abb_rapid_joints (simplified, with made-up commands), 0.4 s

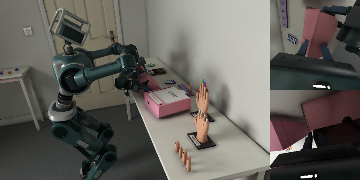R joints 106 17 -133 124 -163 89 134, 501 -87 84, 94 -3 -33, 4 100 3, 18. L joints 93 16 -81 97 73 -96 -11, 491 5 153, 37 0 -93, -93 1 -37, 44. Torso joints 280. Base. Camera 203 -1317 662, 15 90 -42, 98 -20 -9
T_ROB_R: MoveAbsJ [106.4,17.2,-132.8,124.5,-163.4,89.4,134.4], v10, fine, tool0;
T_ROB_R: g_MoveTo 18.2;
T_ROB_L: MoveAbsJ [93.1,15.9,-80.8,97.3,72.6,-95.8,-11.3], v10, fine, tool0;
T_ROB_L: g_MoveTo 43.9;
Set_torso [280.0];
Set_base [0.0,0.0,0.0];

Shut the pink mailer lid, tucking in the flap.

T_ROB_R: MoveAbsJ [106.3,16.7,-131.4,127.3,-161.5,93.5,134.7], v50, fine, tool0;
T_ROB_R: g_MoveTo 18.1;
T_ROB_L: MoveAbsJ [93.1,15.9,-80.9,97.4,72.5,-95.8,-11.2], v10, fine, tool0;
Set_base [0.1,-0.2,0.0];
